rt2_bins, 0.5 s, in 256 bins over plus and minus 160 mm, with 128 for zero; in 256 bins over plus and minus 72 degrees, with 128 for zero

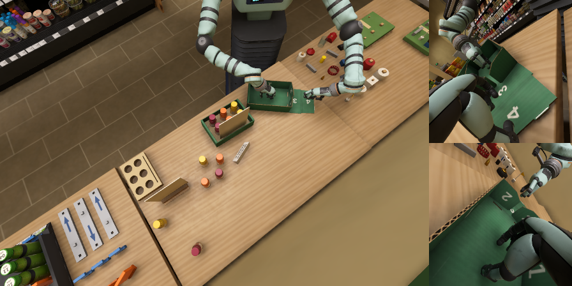R 523 19 15, 0 0 -100, 22 98 0, 26, tips 13 12 105, 13 63 105, 5 37 62. L 551 244 31, -2 -12 -99, 12 99 -12, 28, tips 13 -11 90, 13 -68 91, 5 -36 63. Base. Camera 1104 -210 956, -32 -6 -95, 0 100 -6

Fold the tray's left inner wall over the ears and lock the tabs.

0 128 127 128 128 128 128 103 130 132 128 128 134 126 128 128 128 129 128 128 128 128 128 165 128 128 128 128 128 128 128 128 128 128 128 128
